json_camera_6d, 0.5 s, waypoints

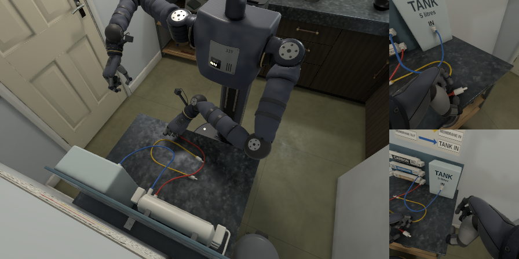R -303 -177 889, 34 73 59, -52 67 -53, 20, tips 16 22 106, 17 71 108, 6 44 74, -10 40 66, -21 39 59. L -117 -1 1017, -30 29 91, 63 -66 41, 20, tips 17 -22 107, 17 -71 107, 7 -44 74, -10 -40 66, -21 -39 60. Base. Camera 855, -4 -56 -83
{"right": {"position": [-0.303, -0.177, 0.889], "rotation": [0.786, 0.122, -0.607, -0.516, 0.669, -0.534], "gripper": 0.020, "thumb": [0.016, 0.022, 0.106], "index": [0.017, 0.071, 0.108], "middle": [0.006, 0.044, 0.074], "ring": [-0.010, 0.040, 0.066], "little": [-0.021, 0.039, 0.059]}, "left": {"position": [-0.117, -0.001, 1.017], "rotation": [-0.720, -0.694, -0.021, 0.626, -0.661, 0.414], "gripper": 0.020, "thumb": [0.017, -0.022, 0.107], "index": [0.017, -0.071, 0.107], "middle": [0.007, -0.044, 0.074], "ring": [-0.010, -0.040, 0.066], "little": [-0.021, -0.039, 0.060]}, "base": [0.000, 0.000, 0.000]}

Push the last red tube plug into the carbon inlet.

{"right": {"position": [-0.303, -0.177, 0.889], "rotation": [0.785, 0.122, -0.607, -0.517, 0.669, -0.534], "gripper": 0.020, "thumb": [0.017, 0.022, 0.107], "index": [0.016, 0.071, 0.108], "middle": [0.007, 0.044, 0.074], "ring": [-0.010, 0.040, 0.066], "little": [-0.021, 0.039, 0.059]}, "left": {"position": [-0.120, 0.007, 1.035], "rotation": [-0.718, -0.696, -0.027, 0.625, -0.661, 0.417], "gripper": 0.020, "thumb": [0.017, -0.022, 0.107], "index": [0.016, -0.071, 0.108], "middle": [0.007, -0.044, 0.075], "ring": [-0.010, -0.040, 0.066], "little": [-0.021, -0.039, 0.059]}, "base": [0.000, 0.000, 0.000]}
